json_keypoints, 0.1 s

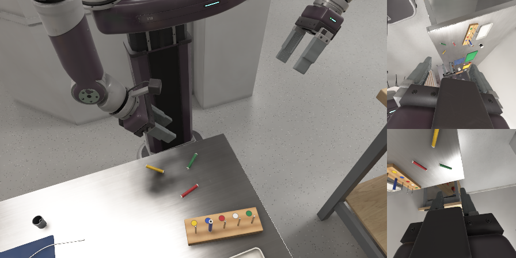R 349 -142 147, 13 60 -79, -98 19 -2, 42. L 383 163 278, 18 -62 -76, 87 -26 42, 94. Camera 797 -262 712, -58 25 -78, 40 91 -1
{"right": {"points": [333.9, -214.7, 241.4, 379.7, -148.0, 147.5, 318.7, -136.5, 146.5]}, "left": {"points": [361.7, 237.7, 369.0, 432.8, 147.8, 301.9, 333.9, 177.7, 253.8]}}

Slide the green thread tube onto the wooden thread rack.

{"right": {"points": [354.5, -200.6, 218.5, 389.0, -128.3, 123.9, 327.0, -127.0, 122.6]}, "left": {"points": [361.9, 237.8, 368.8, 433.0, 147.8, 301.8, 334.1, 177.7, 253.6]}}
